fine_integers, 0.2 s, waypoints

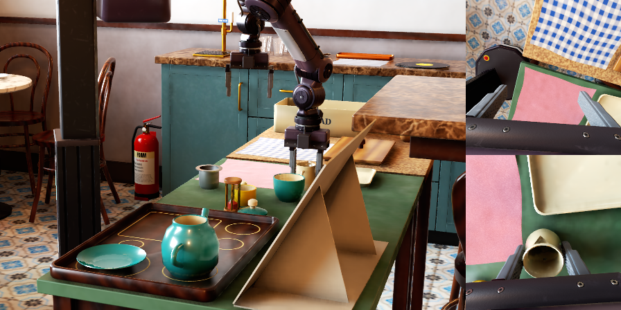R 464 -234 39, 0 0 -100, 85 -53 0, 56. L 401 105 203, 0 0 -100, 93 -37 0, 110. Base. Camera -216 -2091 557, 24 94 -23, 97 -25 1
46376,-23431,3947,-27455,-15190,34,5573,40120,10534,20286,-25951,-17692,56,11000,0,0,0

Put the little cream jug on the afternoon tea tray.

46385,-23437,3949,-27439,-15178,57,4382,40117,10547,20297,-25949,-17693,52,11000,-12,10,-1
